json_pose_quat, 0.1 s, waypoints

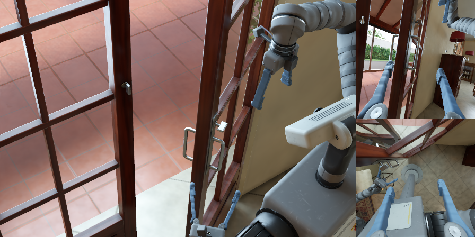R 307 -147 1291, 0 0 -100, 0 -100 0, 124. L 309 56 1000, 53 -81 26, -84 -55 0, 124. Camera -227 847 2353, 45 -50 -74, -72 -70 4
{"right": {"position": [0.307, -0.147, 1.291], "rotation": [0.001, -1.000, 0.001, 0.000], "gripper": 0.124}, "left": {"position": [0.309, 0.056, 1.000], "rotation": [0.377, 0.537, -0.288, 0.698], "gripper": 0.124}}

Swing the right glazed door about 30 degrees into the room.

{"done": true}
